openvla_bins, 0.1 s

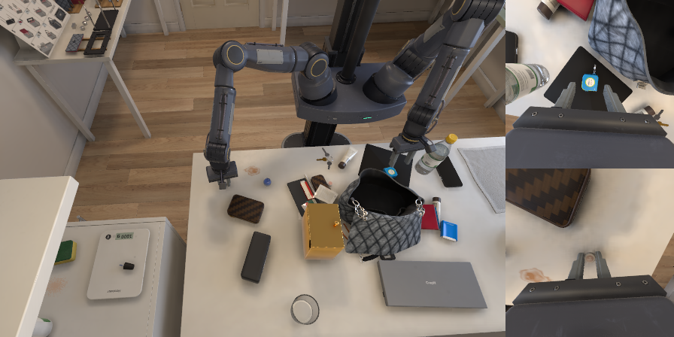R -113 63 1118, 2 53 85, -97 21 -11, 21. L 568 -25 1069, 5 69 72, -98 17 -9, 54. Base. Camera 1746, -1 -52 -85

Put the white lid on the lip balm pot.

129 122 119 128 128 127 0 128 128 128 128 128 128 125 128 128 128
